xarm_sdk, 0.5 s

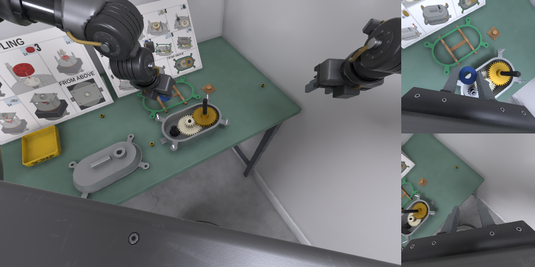R 529 -224 255, 50 5 -86, 10 -100 -1, 41. L 529 213 155, 47 -4 -88, -10 -99 -1, 39. Base. Head 11 57. Camera 118 12 596, 53 10 -84, 19 -98 0
right.set_servo_cartesian([529.0, -223.9, 254.7, -179.6, -30.3, 5.3])
right.set_gripper_position(315)
left.set_servo_cartesian([529.4, 213.3, 155.0, -179.7, -28.2, -6.0])
left.set_gripper_position(299)
base.move(0.0, 0.0, 0.0)
head.move(10.9, 57.2)

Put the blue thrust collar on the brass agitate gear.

right.set_servo_cartesian([530.9, -220.6, 255.0, -179.7, -30.2, 5.3])
left.set_servo_cartesian([529.1, 216.6, 154.1, -179.8, -28.2, -6.0])
left.set_gripper_position(7)
base.move(-0.4, 0.0, -4.4)
